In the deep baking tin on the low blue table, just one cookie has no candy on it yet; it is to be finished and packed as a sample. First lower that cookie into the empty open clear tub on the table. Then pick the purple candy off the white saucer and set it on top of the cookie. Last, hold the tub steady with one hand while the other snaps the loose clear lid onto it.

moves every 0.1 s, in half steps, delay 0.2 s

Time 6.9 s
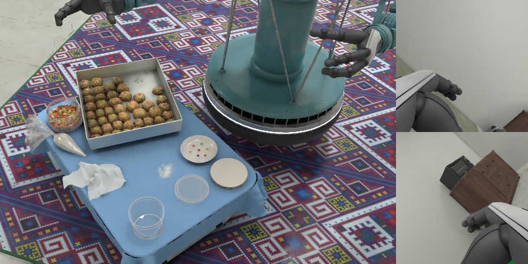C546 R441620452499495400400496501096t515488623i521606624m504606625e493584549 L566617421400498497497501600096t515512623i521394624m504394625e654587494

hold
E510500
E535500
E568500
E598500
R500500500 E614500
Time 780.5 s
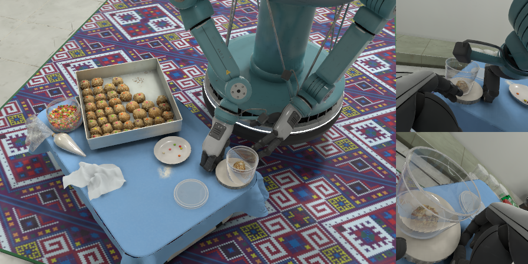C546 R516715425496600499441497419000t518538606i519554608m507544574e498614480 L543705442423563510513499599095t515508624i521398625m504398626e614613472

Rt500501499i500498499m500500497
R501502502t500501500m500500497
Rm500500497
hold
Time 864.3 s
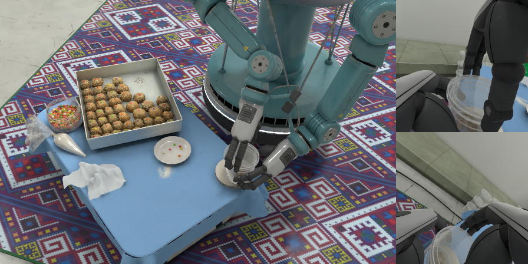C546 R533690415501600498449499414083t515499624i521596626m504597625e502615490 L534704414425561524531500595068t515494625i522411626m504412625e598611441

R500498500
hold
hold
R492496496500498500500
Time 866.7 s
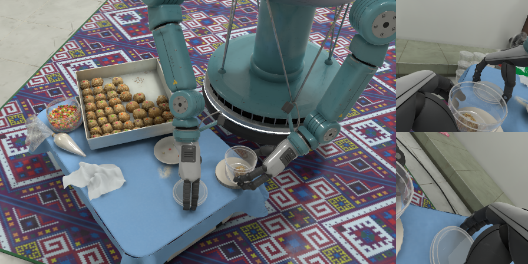C546 R501710401500600498498498400083t515499624i521596626m504597625e483611474 L534704414425562524531500595068t515495625i522411626m504413625e598611441

hold
hold
R499500498498500501500
hold
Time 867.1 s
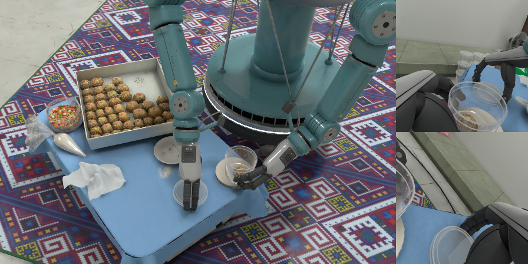C546 R501711401500600498498498400083t515499624i521596626m504597625e484611474 L534704414425561524531500595068t515495625i522411626m504413625e598611441

R500502500
hold
R500502500
R500500500
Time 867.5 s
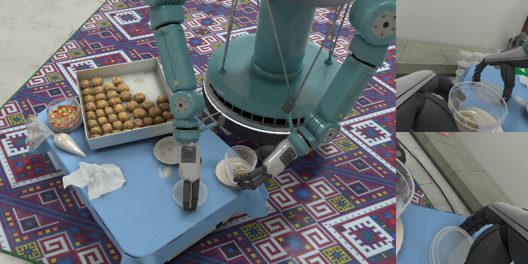C546 R501711401500600497498497400083t515499624i521596626m504597625e484611474 L534704414425561524531500595068t515495625i522411626m504413625e598611441

hold
hold
hold
hold
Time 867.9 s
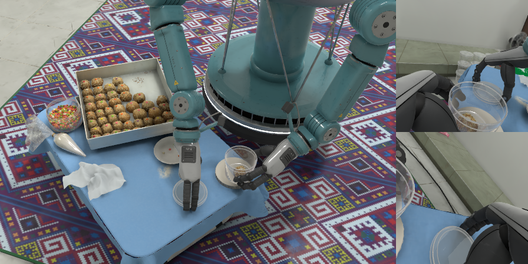C546 R501711401500600498498498400083t515498624i521596626m504597625e484611474 L534704414425561524531500595068t515495625i522411626m504413625e598611441

hold
Rt500503500i500498500m500499500
Rt501500500i500499500m500499500
Rt500499500i500501500m500501500
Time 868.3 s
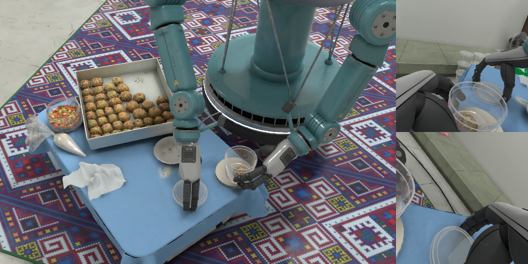C546 R501711401500600497498497400083t515498624i521596626m504597625e484611474 L534704414425561524531500595068t515495625i522411626m504413625e598611441

Rt500498500i500502500m500502500
Rt500498500i500503500m500503500
Rt500497500i500503500m500504500
Rt500495500i500504500m500505500
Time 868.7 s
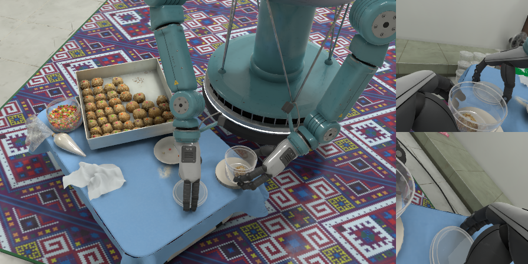C546 R501711401500600497498497400088t515496624i521598626m504599625e484611474 L534704414425561524531500595068t515495625i522411626m504413625e598611441

Rm500503500
hold
hold
hold
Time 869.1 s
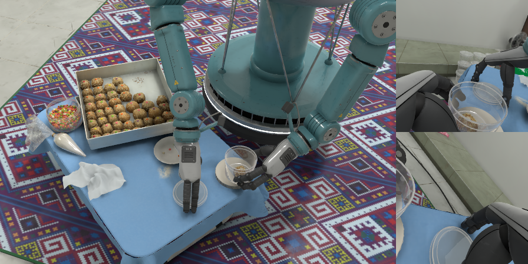C546 R501711401500600497498497400096t515491624i521602625m504603625e484611474 L534704414425561524531500595068t515495625i522411626m504413625e598611441

hold
hold
hold
hold
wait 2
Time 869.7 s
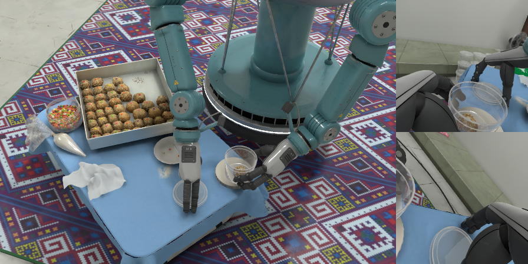C546 R501711401500600497498497400096t515491624i521602625m504603625e484611474 L534704414425561524531500595068t515495625i522411626m504413625e598611441

hold
R499494498
R499486498
R498478501
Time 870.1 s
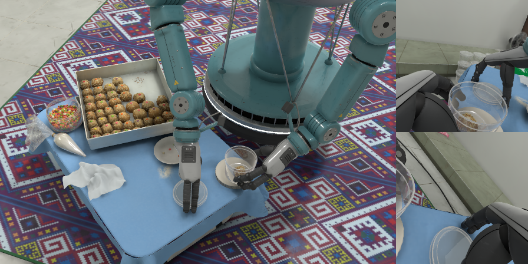C546 R501711401500600497498497400096t515491624i521602625m504603625e484611474 L534704414425561524531500595068t515495625i522411626m504413625e598611441

R501470502
R500454500 Lt499493500i499505500m501501500
R500444500
R500462503
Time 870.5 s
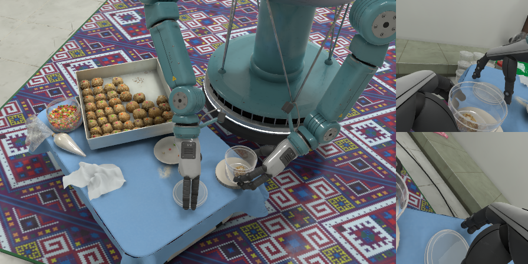C546 R501705401500600497498497400096t515491624i521602625m504603625e477610478 L534704414425561524531500595068t515495625i522411626m504413625e598611441

R501486502
hold
hold
R507470502500498500500t500504500i500499500m501496500
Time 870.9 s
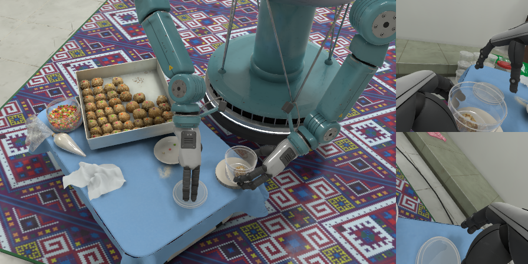C546 R501698401500600497498497400096t515491624i521602625m504603625e473609480 L534704414425561524531500595068t514494625i521411626m505413625e598611441

R517444510499494498500t500509500i500494500m501491500
R535444524497488500500t500513500i500489500m500487500
R549460533496482501500t500512500i500489499m500487500e481494524
R558476539494480499500t500512500i500490499m500488500
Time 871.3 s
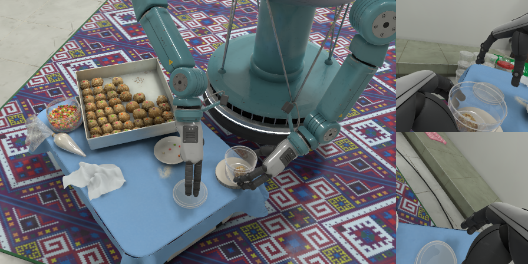C546 R503691403500600497501497400085t515497624i521598626m504597625e469608484 L534704414425561524531500595068t514494625i521411626m505413625e598611441

R562488541494480499500t500513500i500489500m500488500 Lt501493500m500501500
R563498543496480498500t500506500i500488500m500494500
R562504541496480498500t500504500i500494500m500495500
R558510539496482498500t500503500i500495500m500497500
